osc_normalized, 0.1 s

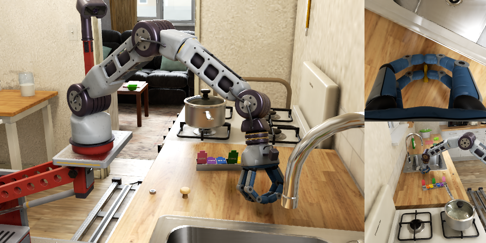R 927 -446 934, 16 -35 -92, -90 -44 1, 0, tips 18 -8 130, 18 5 130, -18 11 130, -18 -10 130. Base. Camera 855 -1312 1417, -15 94 -30, 99 16 0

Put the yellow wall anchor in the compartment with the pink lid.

[-0.044, 0.079, 0.061, 0.022, 0.007, 0.189, 1.00, 0.000, 0.000, 0.000, 0.000, 0.000, 0.000, 0.000, 0.000, 0.000, 0.000, 0.000, 0.000, 0.000, 0.000, 0.000]
